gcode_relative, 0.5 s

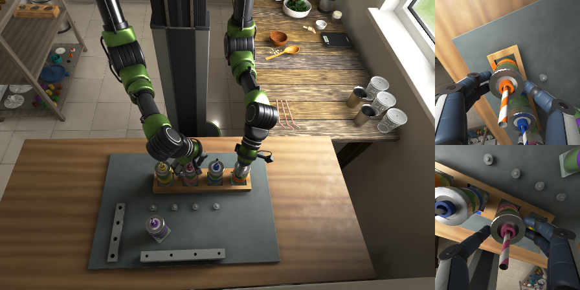R 512 44 1004, 0 -1 -100, 48 -87 1, 52, tips 0 -35 145, 12 34 146, -12 34 146. L 513 232 1003, -1 0 -100, 91 -42 -1, 52, tips 0 34 145, 12 -35 147, -12 -35 146. Base. Camera 890 77 1808, -50 7 -86, 4 100 6

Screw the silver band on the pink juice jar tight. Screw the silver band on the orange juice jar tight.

T1 G91 G1 X0.4 Y-0.3 Z0.0 A0.1 B-0.4 C-58.6 S35.8
T1 M100 (thumb) 0.0 3.5 -1.2
T1 M100 (index) 0.0 -3.0 -0.4
T1 M100 (middle) 0.0 -2.1 0.0
T2 G91 G1 X0.1 Y-0.1 Z-0.8 A-0.2 B0.2 C-59.0 S36.0
T2 M100 (thumb) 0.0 -4.7 -1.5
T2 M100 (index) 0.0 4.3 -0.6
T2 M100 (middle) 0.0 2.8 -0.3
